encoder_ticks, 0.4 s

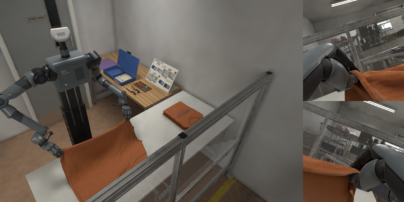R joints 0 78 -65 110 88 53 -14, 433 -323 1011, 66 35 -67, 71 -1 70, 0, tips 18 47 120, 24 58 125, 6 55 124, -13 51 121. L joints -32 13 7 110 114 -32 -83, 439 250 1013, 64 -43 -63, -70 0 -71, 0, tips 16 -44 121, 24 -56 126, 6 -53 125, -13 -48 121. Torso joints 910. Base. Camera 1533 -473 2195, -58 54 -60, 67 74 2
2049,2938,1309,3302,3045,2650,1889,0,18,47,120,24,58,125,6,55,124,-13,51,121,1686,2190,2131,3295,3345,1682,1102,0,16,-44,121,24,-56,126,6,-53,125,-13,-48,121,910,0,0,2048

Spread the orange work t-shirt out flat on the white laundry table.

2021,2898,1277,3257,2995,2692,1901,0,21,69,108,22,36,115,6,46,119,-13,51,121,1652,2195,2130,3251,3433,1651,998,0,21,-69,108,22,-33,115,6,-43,120,-13,-47,121,911,0,0,2048
